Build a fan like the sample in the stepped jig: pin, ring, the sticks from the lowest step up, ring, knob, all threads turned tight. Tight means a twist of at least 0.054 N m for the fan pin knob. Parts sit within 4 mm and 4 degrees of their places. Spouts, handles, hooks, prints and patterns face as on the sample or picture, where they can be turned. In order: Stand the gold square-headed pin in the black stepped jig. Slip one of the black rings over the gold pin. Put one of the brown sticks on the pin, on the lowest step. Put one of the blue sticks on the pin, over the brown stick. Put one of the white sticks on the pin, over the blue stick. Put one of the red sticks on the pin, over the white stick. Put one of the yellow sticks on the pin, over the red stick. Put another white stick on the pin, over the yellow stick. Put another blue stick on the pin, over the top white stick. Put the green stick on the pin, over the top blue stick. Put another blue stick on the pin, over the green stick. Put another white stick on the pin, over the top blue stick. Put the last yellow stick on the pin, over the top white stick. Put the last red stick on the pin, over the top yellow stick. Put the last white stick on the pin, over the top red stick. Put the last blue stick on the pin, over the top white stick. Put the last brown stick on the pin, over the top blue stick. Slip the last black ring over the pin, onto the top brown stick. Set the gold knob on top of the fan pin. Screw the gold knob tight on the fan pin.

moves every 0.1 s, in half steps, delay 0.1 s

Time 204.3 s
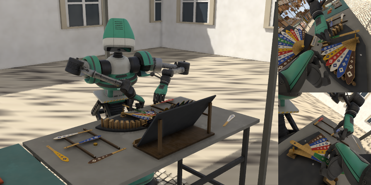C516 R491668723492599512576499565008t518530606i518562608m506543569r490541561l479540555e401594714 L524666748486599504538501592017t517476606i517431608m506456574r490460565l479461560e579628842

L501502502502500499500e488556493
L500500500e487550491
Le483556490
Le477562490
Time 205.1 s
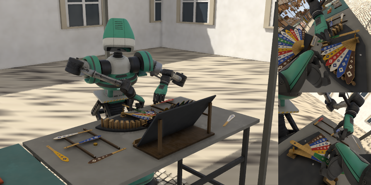C516 R491668723492599512576499565008t518530606i518562608m506543569r490541561l479540555e401594714 L524666748486599504538501592017t517476606i517431608m506456574r490460565l479461560e572649839

hold
hold
R497510497 L546500531500486500500
R494520491501500502500 L588500557500474500500
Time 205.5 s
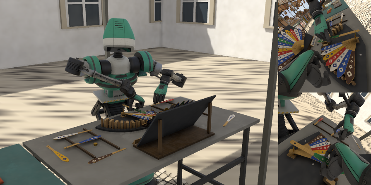C516 R490669723492599512576498565008t518530606i518562608m506543569r490541561l479540555e401595714 L526666750486599504535501594017t517476606i517431608m506456574r490460565l479461560e573647843

R495516495 L586498557500474500500
R498506501 L556498539500482500500e503414574
R498504501 L538498525500486500500e496440547
L534500520500488500500e488484539
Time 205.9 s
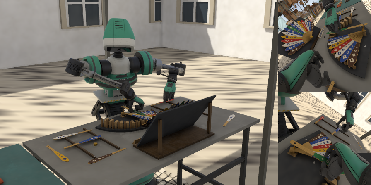C516 R490671722491599512576499565008t518530606i518562608m506543569r490541561l479540555e401596714 L541665758485599502520502598017t517476606i517431608m506456574r490460565l479461560e575629862

R500502500 L535500522500488500500
R502502501 L545500527500484500500
R501504504 L572498543501472498500
R501504502 L601502558501458498500
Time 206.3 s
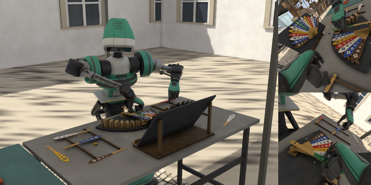C516 R490672722491599512576499565008t518530606i518562608m506543569r490541561l479540555e401596714 L551665764485599499508502600017t517476606i517431608m506456574r490460565l479461560e568640869

R500504500 L617512564502446499500
R501504498 L614526560502442499500
R498504499 L587548545502454499500
R496502501 L557566528501468498500
